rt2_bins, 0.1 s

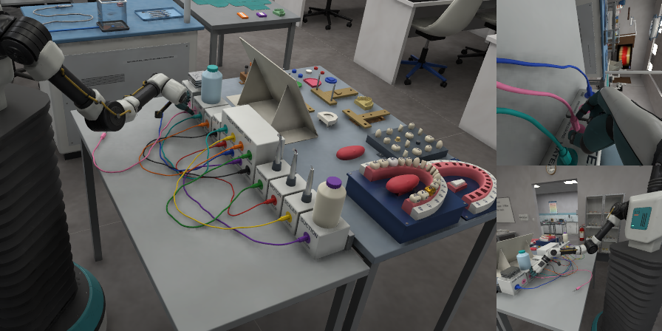R 619 -402 52, 53 -42 -74, 62 78 0, 12, tips 16 28 124, 15 67 125, 7 44 70, -10 41 62, -22 40 55. Base. Camera -1031 -1051 1022, 80 19 -57, 28 -95 9

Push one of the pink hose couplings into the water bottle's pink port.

0 128 128 128 128 128 128 223 128 128 128 128 128 128 128 128 128 128 128 129 128 128 128 128 128 128
